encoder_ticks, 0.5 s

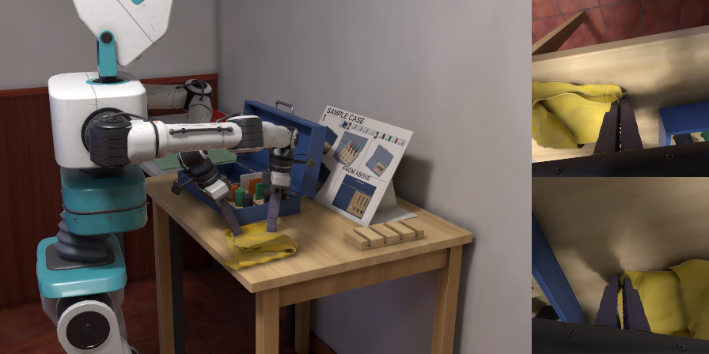R joints 87 -8 -109 49 -72 80 -113, 492 50 15, -15 -1 -99, -21 -98 4, 8. L joints 86 19 -112 124 -131 83 121, 391 50 17, 44 1 -90, -13 99 -5, 3. Torso joints 395. Base. Camera -71 -1671 744, 29 91 -31, 95 -30 0
3039,1953,810,2600,1224,2956,760,8,3027,2264,777,3457,555,2997,3426,3,395,0,0,2048

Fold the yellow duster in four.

3129,2074,863,2756,1287,3002,858,4,3155,2327,835,3545,680,2947,3237,3,396,0,0,2048
